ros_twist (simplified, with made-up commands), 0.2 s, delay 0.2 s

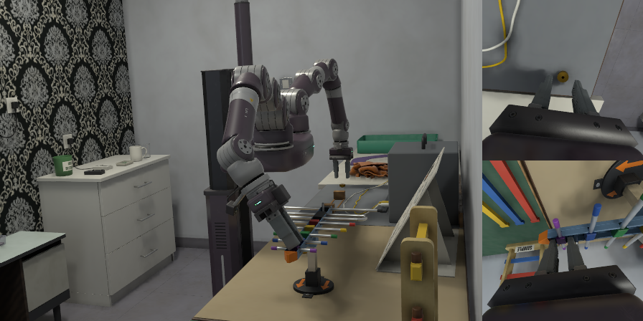R 217 -740 171, 54 -7 -84, 8 100 -3, 21. L 195 592 54, 1 0 -100, -98 17 -1, 40. Base. Camera 437 -1891 535, -27 95 -16, 96 26 -6

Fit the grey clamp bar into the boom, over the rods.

right_twist: {linear: {x: 0.000, y: 0.000, z: 0.000}, angular: {x: 0.00, y: 0.00, z: 0.00}}
right_gripper: {position: 0.021}
left_twist: {linear: {x: 0.002, y: 0.000, z: -0.077}, angular: {x: -0.02, y: -0.01, z: -0.05}}
left_gripper: {position: 0.040}
cmd_vel: {linear: {x: 0.000, y: 0.000}, angular: {z: 0.00}}
